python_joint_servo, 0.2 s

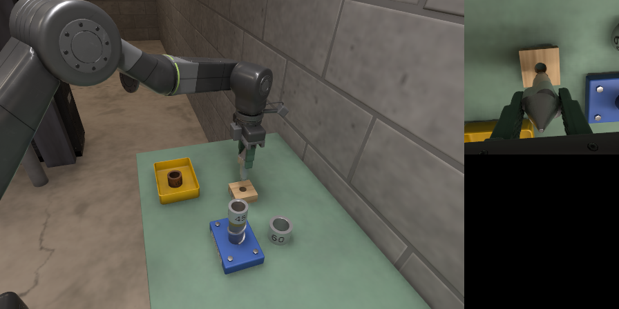R joints -21 60 43 0 77 -149, 729 186 148, 0 0 -100, -18 -98 0, 38. Torso joints 485. Camera 388 -299 600, 42 68 -60, 87 -49 5
arm.servo_j([-0.364, 1.049, 0.749, 0.000, 1.339, -2.600])
arm.gripper.move(0.038)
torso.move(0.485)

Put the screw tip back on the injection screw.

arm.servo_j([-0.337, 0.942, 0.831, -0.001, 1.365, -2.658])
arm.gripper.move(0.028)
